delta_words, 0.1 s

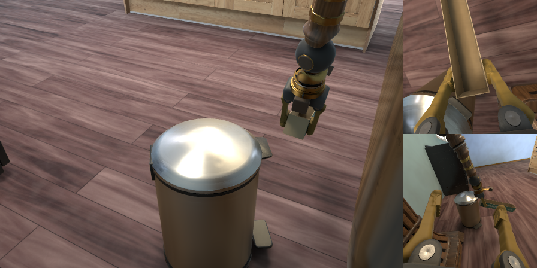R 523 197 435, -89 7 44, 43 41 81, 100. L 218 472 675, 4 96 28, 90 9 -43, 47. Camera 848, -1 59 80, 100 2 0

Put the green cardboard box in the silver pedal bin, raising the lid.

R right 0 L right 12 down 29 near 19 tipaway 7 ccw 9 close 2
